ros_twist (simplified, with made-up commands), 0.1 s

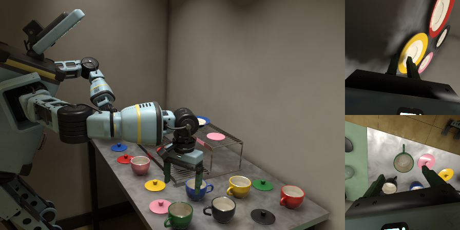R 423 -699 161, 0 0 -100, -46 89 0, 100. L 529 109 26, 60 34 -72, 63 35 69, 23. Base. Camera -9 -1395 666, 46 83 -32, 88 -48 3

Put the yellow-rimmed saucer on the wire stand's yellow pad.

right_twist: {linear: {x: 0.000, y: 0.000, z: 0.000}, angular: {x: 0.00, y: 0.00, z: 0.00}}
right_gripper: {position: 0.100}
left_twist: {linear: {x: 0.000, y: 0.000, z: 0.000}, angular: {x: 0.00, y: 0.00, z: 0.00}}
left_gripper: {position: 0.023}
cmd_vel: {linear: {x: 0.000, y: 0.000}, angular: {z: 0.00}}
